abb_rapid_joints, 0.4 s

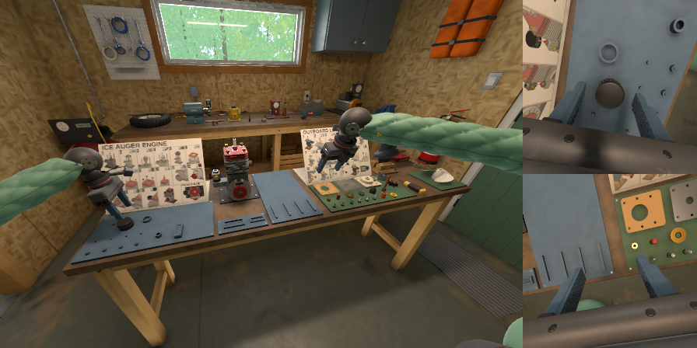R joints 122 78 -112 124 -94 79 -134, 662 -437 194, 35 0 -94, -1 -100 0, 70. L joints 70 59 -63 105 89 -94 -47, 757 342 76, 0 -17 -98, -100 2 0, 64. Torso joints 524. Base. Camera 147 -24 518, 84 -23 -50, -26 -97 0
T_ROB_R: MoveAbsJ [122.3,77.6,-112.4,123.7,-94.2,79.4,-133.7], vmax, fine, tool0;
T_ROB_R: g_MoveTo 70.0;
T_ROB_L: MoveAbsJ [69.5,58.5,-63.0,105.0,89.2,-94.4,-46.8], vmax, fine, tool0;
T_ROB_L: g_MoveTo 63.8;
Set_torso [524.0];
Set_base [0.0,0.0,0.0];

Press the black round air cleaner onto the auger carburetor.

T_ROB_R: MoveAbsJ [122.3,77.5,-112.4,123.6,-94.2,79.4,-133.7], vmax, fine, tool0;
T_ROB_L: MoveAbsJ [68.5,60.0,-62.8,105.2,89.1,-93.7,-48.2], vmax, fine, tool0;
Set_base [0.0,0.1,0.0];
